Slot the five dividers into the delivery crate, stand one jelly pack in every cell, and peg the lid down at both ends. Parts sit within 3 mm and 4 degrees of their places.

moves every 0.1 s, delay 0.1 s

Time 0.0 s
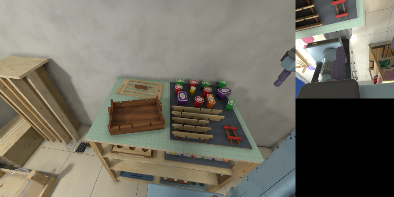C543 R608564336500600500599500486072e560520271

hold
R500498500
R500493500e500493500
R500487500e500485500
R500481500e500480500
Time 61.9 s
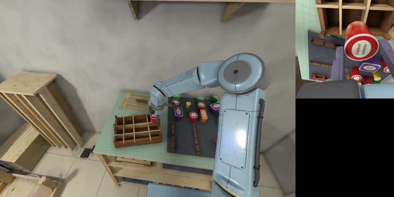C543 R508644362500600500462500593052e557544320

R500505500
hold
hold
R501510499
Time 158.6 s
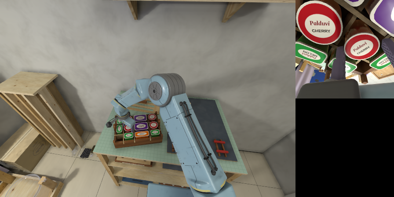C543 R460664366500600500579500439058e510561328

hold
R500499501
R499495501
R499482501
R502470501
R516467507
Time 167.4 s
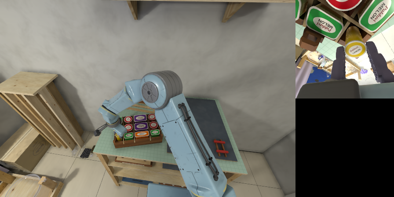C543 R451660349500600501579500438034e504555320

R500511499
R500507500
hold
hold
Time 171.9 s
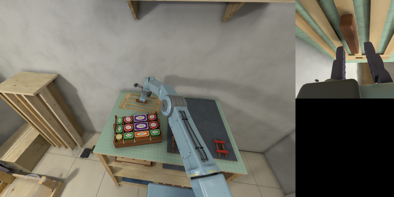C543 R485672438471592525471516406031e525604350

R495514502
R496511501
R498506500
hold
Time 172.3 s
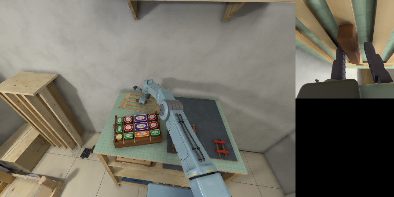C543 R484677438472593525471516406031e522611350

hold
hold
R500500500500500500469
hold
hold
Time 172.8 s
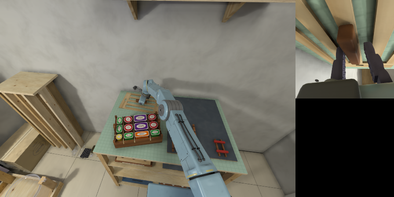C543 R484677438472593525471516406027e522611350

hold
hold
hold
R500499501
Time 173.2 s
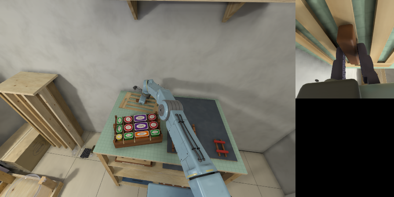C543 R484677438471593524472515405020e522612351

R500490502
R500477502
R499463502
R499455499e505471497
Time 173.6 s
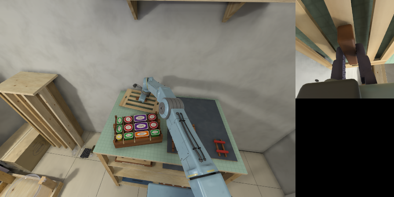C543 R484671438472593525471516406017e523608350

R500452489499498501500
R500457477498496501500
R497468466498494500500
R496480458497493500500
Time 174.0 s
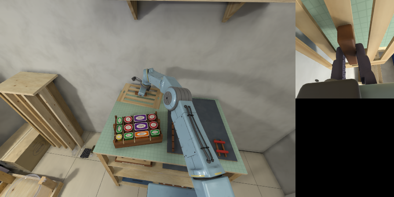C543 R483652432470593522475515404017e527590347

R497488453496492500500
R498492449496491500500
R497494447496491501500
R497496447496491501500
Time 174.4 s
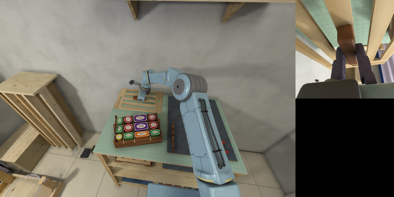C543 R482647411468594514487511401017e533569339

R497497446495490500500
R496497447495490500500e512477484
R496497447496491500500e512479485
R497497447496491501500e510480484
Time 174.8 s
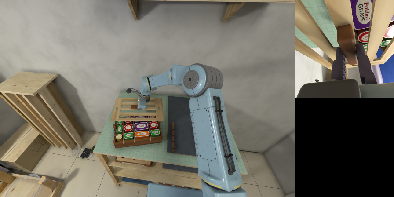C543 R480646388466594504501505400017e538556332

R497500453496492501500e506484487
R498504463497493500500e504490492
R498507477
R499508490499498500500
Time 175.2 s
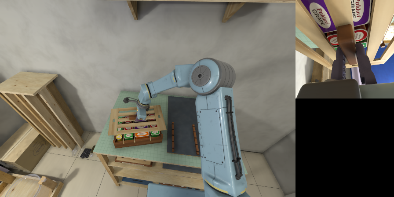C543 R479647369466594497512501401017e541549326

R500506498
hold
hold
hold
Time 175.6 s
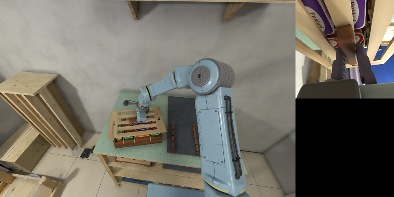C543 R479649368466594496513500401017e541550326

R501503501
R502506500501500499500
R502507500
R500505500
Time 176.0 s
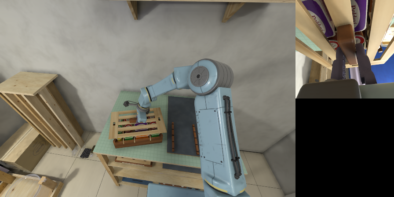C543 R480651368467594497513501401017e540550327

R500503500
R499502500
hold
R498502500
R497502500
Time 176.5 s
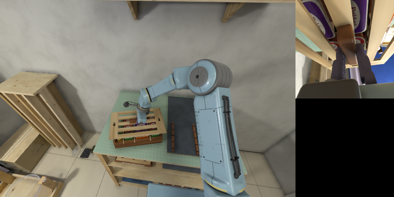C543 R479652368467594496513501401017e540551327

hold
R499502500
R500504500
R500509500
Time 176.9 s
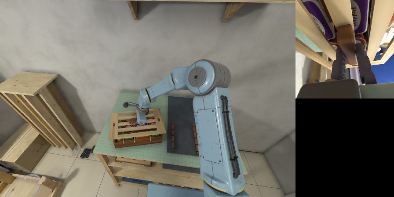C543 R479653368467594497513501401017e539551328

R500511500
R500509500
R500507500
R500506500
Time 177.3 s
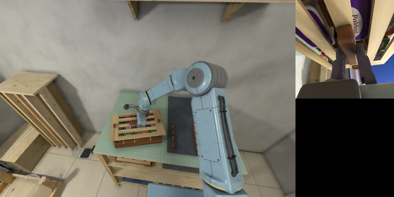C543 R479657368467594497513501401017e539553329

R500504500
hold
hold
R500502500500500500513
hold
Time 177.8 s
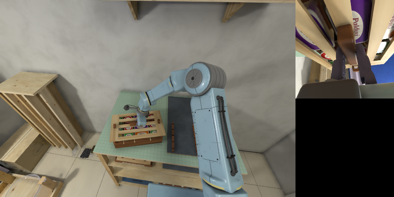C543 R479658368467594496513501401017e539554330

hold
hold
hold
hold
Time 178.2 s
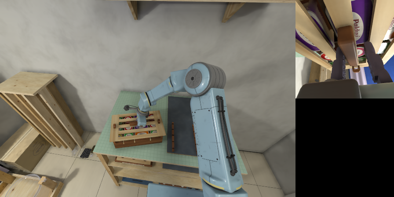C543 R479659368467594496513501401030e539554330

R500499500
R500497501
R500490502
R500480501
R510477498500500499500
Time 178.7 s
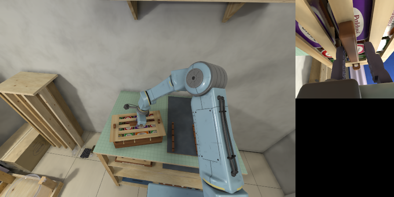C543 R479656369467594496513501401030e539553329

R528484494500502497500
R543494490500503496500
R549503488500503495500e522487487
R552507488500503494500e521490488
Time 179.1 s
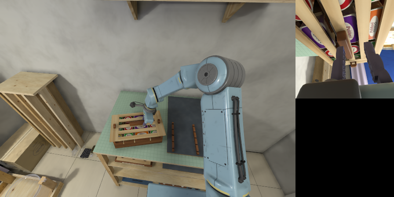C543 R492650365471596497510500401030e544546323

R554509487499504494500e519491488
R553509486499504494500e518491488
R553508487500504494500e517492489
R553508488500504494500e516493490
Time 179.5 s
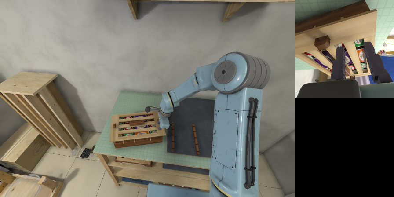C543 R515654360479598498505499400030e553542318

R554508487500504493500e515494490
R553509487500503493500
R553508487499503494500
R553508488499504494500
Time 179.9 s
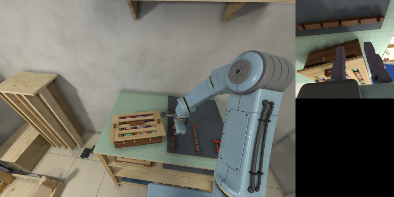C543 R538657354488599499499499400030e560539314

R553508487500504494500
R553508487500504494500
R553508487500504494500
R553509487500504494500
